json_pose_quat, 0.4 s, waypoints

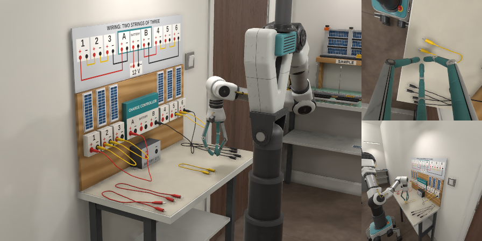R 340 -274 883, 0 0 -100, 97 -26 0, 12, tips 0 -12 200, 11 6 199, -11 6 199. Base. Camera -625 1631 1631, 49 -83 -27, -86 -51 0
{"arm": {"position": [0.340, -0.274, 0.883], "rotation": [0.003, -0.794, -0.609, 0.000], "gripper": 0.012, "thumb": [0.000, -0.012, 0.200], "index": [0.011, 0.006, 0.199], "middle": [-0.011, 0.006, 0.199]}, "base": [0.000, 0.000, 0.000]}

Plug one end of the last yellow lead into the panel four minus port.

{"arm": {"position": [0.341, -0.276, 0.880], "rotation": [0.001, -0.947, -0.320, 0.000], "thumb": [0.000, -0.013, 0.200], "index": [0.011, 0.006, 0.200], "middle": [-0.011, 0.006, 0.200]}}
